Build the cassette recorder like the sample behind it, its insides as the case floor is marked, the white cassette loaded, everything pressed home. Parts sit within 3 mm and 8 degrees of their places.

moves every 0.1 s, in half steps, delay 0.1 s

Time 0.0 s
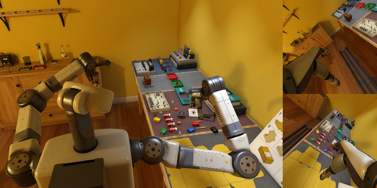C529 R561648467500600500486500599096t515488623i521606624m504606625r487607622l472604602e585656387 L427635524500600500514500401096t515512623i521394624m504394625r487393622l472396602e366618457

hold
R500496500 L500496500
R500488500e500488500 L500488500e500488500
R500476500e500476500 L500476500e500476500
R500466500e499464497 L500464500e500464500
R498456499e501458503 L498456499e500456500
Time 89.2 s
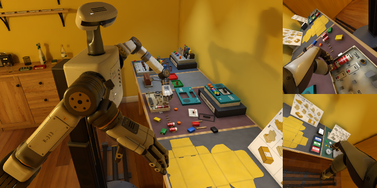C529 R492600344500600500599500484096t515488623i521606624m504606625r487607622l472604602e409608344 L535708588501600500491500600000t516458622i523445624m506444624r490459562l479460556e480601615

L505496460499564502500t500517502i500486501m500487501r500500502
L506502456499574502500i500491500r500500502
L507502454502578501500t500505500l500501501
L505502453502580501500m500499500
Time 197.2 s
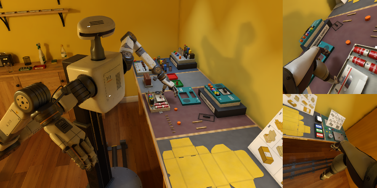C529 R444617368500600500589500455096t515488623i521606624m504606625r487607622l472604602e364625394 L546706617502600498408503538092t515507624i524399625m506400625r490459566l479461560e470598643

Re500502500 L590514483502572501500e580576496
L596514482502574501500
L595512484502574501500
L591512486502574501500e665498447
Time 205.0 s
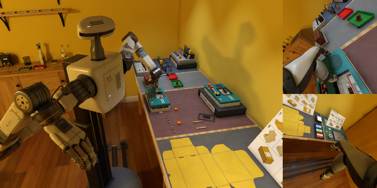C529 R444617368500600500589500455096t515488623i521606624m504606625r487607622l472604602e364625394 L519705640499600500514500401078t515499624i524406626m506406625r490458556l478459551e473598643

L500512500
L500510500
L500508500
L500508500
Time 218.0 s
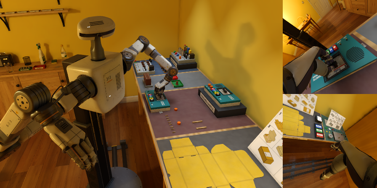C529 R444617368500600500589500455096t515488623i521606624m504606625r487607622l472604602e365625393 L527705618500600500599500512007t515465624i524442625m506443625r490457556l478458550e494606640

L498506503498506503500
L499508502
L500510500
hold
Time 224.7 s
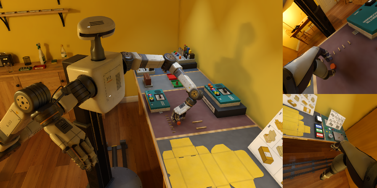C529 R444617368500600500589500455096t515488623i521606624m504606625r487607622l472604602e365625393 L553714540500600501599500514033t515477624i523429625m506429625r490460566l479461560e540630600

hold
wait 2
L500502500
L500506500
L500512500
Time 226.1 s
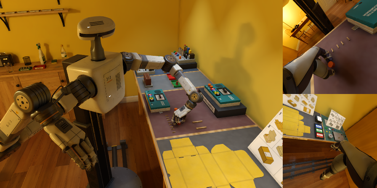C529 R444617368500600500589500455096t515488623i521606624m504606625r487607622l472604602e365625393 L553719540500600500599500514029t515476624i523431625m506432625r490460566l479461560e540632598

Lt500497500i500504500m500505500
Lt500496500i500504500m500505500
Lt500496500i500504500m500505500
Lt500501500i500504500m500501500
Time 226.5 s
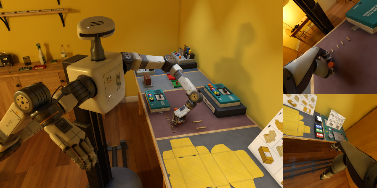C529 R444617368500600500589500455096t515488623i521606624m504606625r487607622l472604602e365625393 L553719540500600500599500514020t515472624i523436625m506438625r490460566l479461560e540632598

Li500504500m500500499
Lt500495499i500501500m500503499
Lt501486497i499503499m500507498r500500498l500500498
Lt501483495i499504498m500508497r500500497
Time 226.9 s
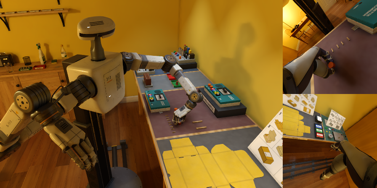C529 R444617368500600500589500455096t515488623i521606624m504606625r487607622l472604602e365625393 L553719540500600500599500514019t515473624i524440625m506439625r490460566l479461560e540632598

Lt501485496i499505498l501500497
L500496500i499507498m499508497r500500497
L500492500r500500497l501500498
L500482500l500500498
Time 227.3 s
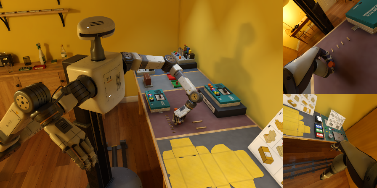C529 R444617368500600500589500455096t515488623i521606624m504606625r487607622l472604602e365625393 L553719540500600500599500514015t516469624i524439625m506440626r491460563l479460557e540632598

L499476502r500500497l500500498
L497468505
L494464513r499500497l500500498
L486464532
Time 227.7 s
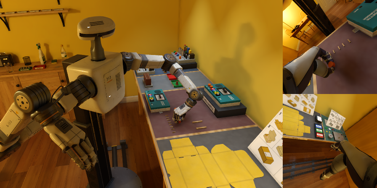C529 R444617368500600500589500455096t515488623i521606624m504606625r487607622l472604602e365625393 L553714540500600500599500514014t516469624i524440625m505441626r491460560l479460554e540630600

L474472553
L459478579r500499499l500499499
L450484596
L443486611
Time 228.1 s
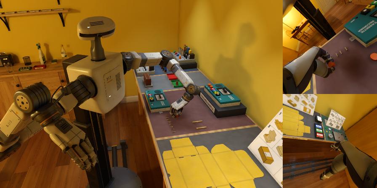C529 R444617368500600500589500455096t515488623i521606624m504606625r487607622l472604602e365625393 L549708550501600500599499514014t516469624i524440625m505441626r490460558l479460552e534625610

L443488614t500487496r500499499l500499499
L443488614
L443488611t500486496m500508496r500498499
L442488613t501487496
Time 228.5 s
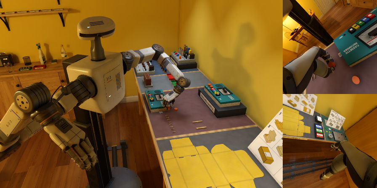C529 R444617368500600500589500455096t515488623i521606624m504606625r487607622l472604602e365625393 L537705572501600500599499514014t515469624i524440625m505441626r490459557l478459551e519618627

L443488614
L443490614
L444488612e411458537
L444488612
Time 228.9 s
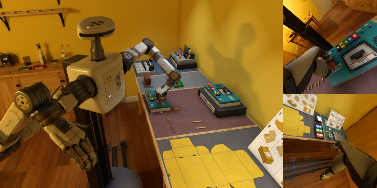C529 R444617368500600500589500455096t515488623i521606624m504606625r487607622l472604602e365625393 L526703595501600500599499514014t515470624i524440625m505441625r490458556l478458551e501609638

L444488612
L443490611
L447490604
L456494588502500501500t500485496
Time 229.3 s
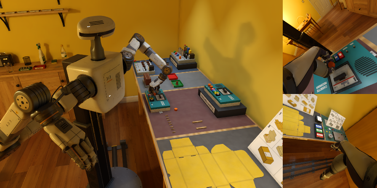C529 R444617368500600500589500455096t515488623i521606624m504606625r487607622l472604602e364625394 L514701618501600500599500514014t515470624i524440625m505441625r490458556l478458551e484600642

L466500569e463484502
L478506543
L489510524
L496510509
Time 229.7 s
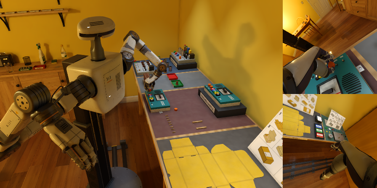C529 R444617368500600500589500455096t515488623i521606624m504606625r487607622l472604602e365625393 L507700633500600500599500514014t515470624i524440625m505441625r490458556l478458551e476597643

L501510503
L500508500
L500506500
hold
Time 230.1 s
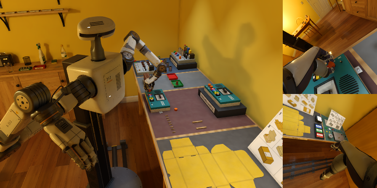C529 R444617368500600500589500455096t515488623i521606624m504606625r487607622l472604602e365625393 L506702634500600500599500514014t515470624i524440625m505441625r490458556l478458551e477597643

hold
hold
L501502498502500501500
L499502497503500502500
L499504497505500503500
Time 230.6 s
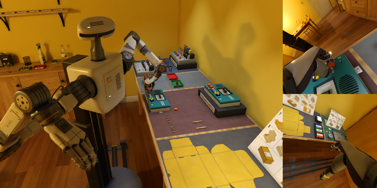C529 R444617368500600500589500455096t515488623i521606624m504606625r487607622l472604602e365625393 L506703634500600501599500514014t515470624i524440625m505441625r490458556l478458551e477597643

L499506497505500503500
L499508497505500503500
L500508500
L500508500
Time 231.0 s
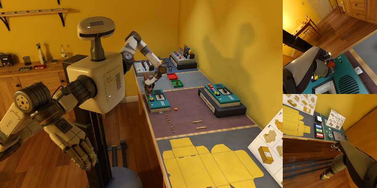C529 R444617368500600500589500455096t515488623i521606624m504606625r487607622l472604602e365625393 L506704634498600504599502514014t515470624i524440625m505441625r490458556l478458551e480598643

L500510500
L500510500t502486496i499507497
L500508500
L500508500
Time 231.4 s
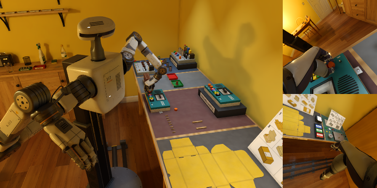C529 R444617368500600500589500455096t515488623i521606624m504606625r487607622l472604602e365625393 L506706634497600504599502514014t515470624i524440625m505441625r490458556l478458551e481599642

L500508500
L500506500
L500504500
L500504500
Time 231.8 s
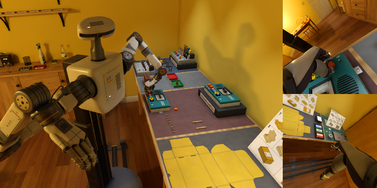C529 R444617368500600500589500455096t515488623i521606624m504606625r487607622l472604602e365625393 L506707633497600504599502514014t515470624i524440625m505441625r490458556l478458551e482599642

hold
Lt501485496i498507498
Lt501483494i498508497m500509496
Lt501481494i498509497m500510496
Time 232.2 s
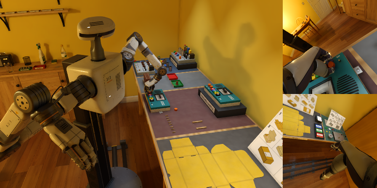C529 R444617368500600500589500455096t515488623i521606624m504606625r487607622l472604602e365625393 L506707633497600504599502514014t516470624i523440625m505441625r490458556l478458551e482599642

L500500500
hold
hold
hold
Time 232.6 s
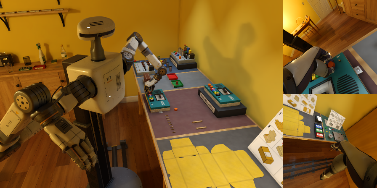C529 R444617368500600500589500455096t515488623i521606624m504606625r487607622l472604602e365625393 L506707633497600504599502514013t516469624i523440625m505442625r490458556l478458551e482599642

L500500500
hold
hold
hold
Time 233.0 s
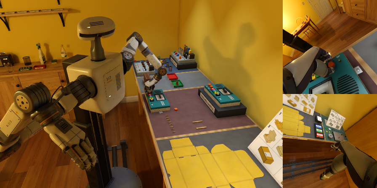C529 R444617368500600500589500455096t515488623i521606624m504606625r487607622l472604602e365625393 L506707633497600504599502514013t516469624i523440625m505442625r490458556l478458551e482599642

Lt500482494
Lt500491498i499504499m500505498
L500502500t500501500i500499500m500499500
Lt500502500i500498500m500498500
Lt500504500i500496500m500496500
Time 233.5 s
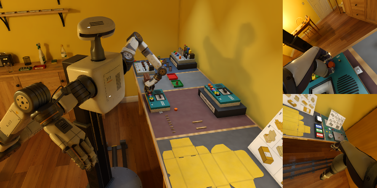C529 R444617368500600500589500455096t515488623i521606624m504606625r487607622l472604602e365625393 L506707633497600504599502514015t515470624i523439625m505441625r490458556l478458551e482599642

hold
hold
Lt500499500i500498500m500496500r500500503l500501501
Lt500499500r500501504l501502505
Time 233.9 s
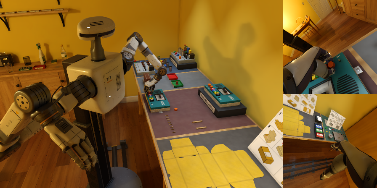C529 R444617368500600500589500455096t515488623i521606624m504606625r487607622l472604602e365625393 L506707633497600504599502514022t515474624i523436625m505437625r490458556l478458551e482599642

Lm501497500r500500505l500501504
Li500499500r500501505l500501503
L500498500r499500503l500500502
L500492500
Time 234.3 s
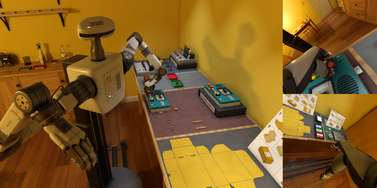C529 R444617368500600500589500455096t515488623i521606624m504606625r487607622l472604602e365625393 L506707633497600504599502514024t515473624i523434625m506433625r490458562l478460556e482599642

L499482502r500500502l501500502
L497474501499500502500t500502500i500498500m500499500
L492472497497500508500t500504500i500496500m500496500l500500502
L483478496493500517500r500501501
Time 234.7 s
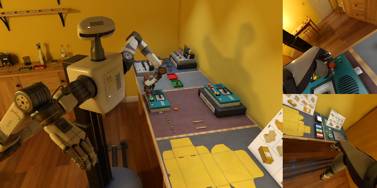C529 R444617368500600500589500455096t515488623i521606624m504606625r487607622l472604602e365625393 L506705634497600504599502514025t515473624i523433625m506433625r490459564l479460558e480598642

L482488495492500523500l500500501
L482498495492500523500r500501501
L486508496493500517500
L491516499496500509500
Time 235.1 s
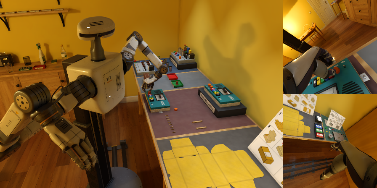C529 R444617368500600500589500455096t515488623i521606624m504606625r487607622l472604602e365625393 L502701632484599499598516513032t515477624i523430625m507429625r490460566l478461559e483598642

L496520499
L496528499
L494532501t499501501
L495532504498500503500
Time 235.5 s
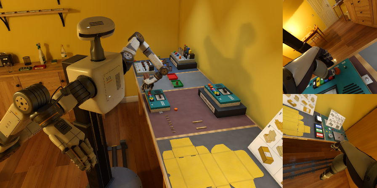C529 R443617367500600500589500455096t515488623i521606624m504606625r487607622l472604602e365625393 L501702632481598498597519513032t516476623i523430625m507429625r490460566l478461559e485599642

L493532503t498503502
Lt497503502
Lt497504502
Lt497505502
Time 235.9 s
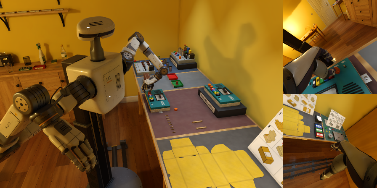C529 R443618367500600500589500455096t515488623i521606624m504606625r487607622l472604602e365625393 L502703632483598499598517514030t516474623i523430625m507429625r490460566l478461559e485599642

hold
Lt497506502
L492528502t496507503
L492524502
L493516503
L496506502t496507502
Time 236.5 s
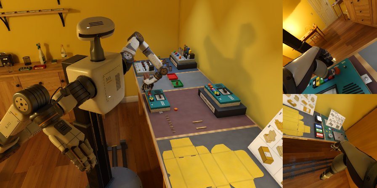C529 R443618367500600500589500455096t515488623i521606624m504606625r487607622l472604602e365625393 L501702632483599499598517514031t516476624i523430625m507429625r490460566l478461559e484599642

L501496498e499508502
L508486491497498505500t497505500e496506502
L524482478499492502500
L539484463501488498500t502497498
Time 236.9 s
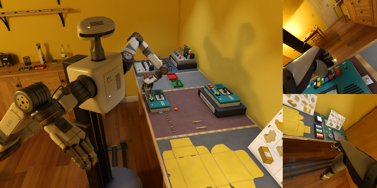C529 R444617368500600500589500455096t515488623i521606624m504606625r487607622l472604602e365625393 L501701632481598497597519514037t512481626i523429625m507429625r490460566l478461559e483599642

L558494445502484494500t503496499
L573504433501480491500t502496499
L584512424501476491500
L588516422501474491500
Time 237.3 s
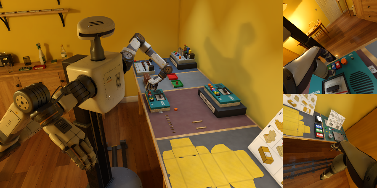C529 R444617368500600500589500455096t515488623i521606624m504606625r487607622l472604602e365625393 L512699622484599496596516524034t514478625i523429625m507429625r490460566l478461559e488602641

L590516418504474491500
L589514417505474489500
L589514417504476491500
L588516419502476489500
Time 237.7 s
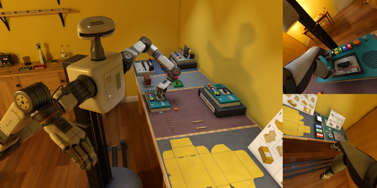C529 R444617368500600500589500455096t515488623i521606624m504606625r487607622l472604602e365625393 L530702605491600497591510541033t515477625i523429625m506429625r490460566l478461559e500608638

L585518422504476491500
L579518428504476491500
L563518441504482493500
L546522456503486495500
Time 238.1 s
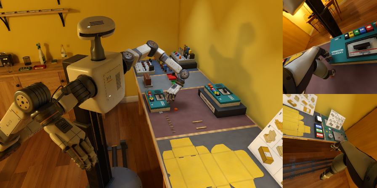C529 R444617368500600500589500455096t515488623i521606624m504606625r487607622l472604602e365625393 L548705590497600499583503556033t515477625i523429625m506429625r490460566l478461559e512615632

L528526473
L513528487499496497500
L505526496
L500520500
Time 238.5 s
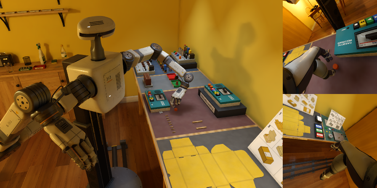C529 R444617368500600500589500455096t515488623i521606624m504606625r487607622l472604602e365625393 L555710583499600500579500562033t515477625i523429625m506429625r490460566l478461559e518618627

L499514502
L499510502
hold
hold
